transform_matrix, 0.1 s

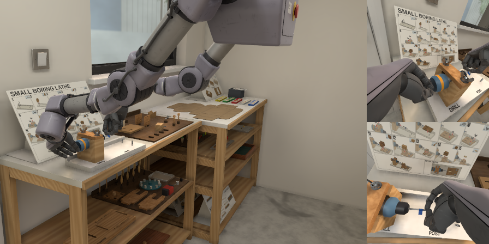R 594 -210 84, -26 44 -86, 84 -33 -43, 0, tips 14 42 108, 21 51 110, 5 45 63, -12 43 56, -28 40 51. L 605 -14 88, -18 -68 -71, -97 26 0, 0, tips 14 -41 124, 21 -50 125, 5 -50 125, -11 -51 122, -29 -52 109. Base. Camera -195 869 493, 39 -89 -25, -91 -41 4
right matrix: 0.471 0.843 -0.260 0.594 0.834 -0.329 0.444 -0.210 0.289 -0.425 -0.858 0.084; gripper: 0.000; thumb: 0.014 0.042 0.108; index: 0.021 0.051 0.110; middle: 0.005 0.045 0.063; ring: -0.012 0.043 0.056; little: -0.028 0.040 0.051
left matrix: -0.182 -0.966 -0.181 0.605 -0.688 0.257 -0.679 -0.014 0.703 0.001 -0.712 0.088; gripper: 0.000; thumb: 0.014 -0.041 0.124; index: 0.021 -0.050 0.125; middle: 0.005 -0.050 0.125; ring: -0.011 -0.051 0.122; little: -0.029 -0.052 0.109
base: 0.000 0.000 0.000

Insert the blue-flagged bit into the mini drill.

right matrix: 0.468 0.845 -0.261 0.593 0.833 -0.322 0.450 -0.201 0.296 -0.428 -0.854 0.084; thumb: 0.020 0.062 0.094; index: 0.020 0.030 0.092; little: -0.027 0.040 0.051
left matrix: -0.183 -0.966 -0.184 0.603 -0.684 0.260 -0.681 -0.017 0.706 0.001 -0.709 0.088; thumb: 0.015 -0.044 0.122; index: 0.021 -0.049 0.125; middle: 0.005 -0.049 0.125
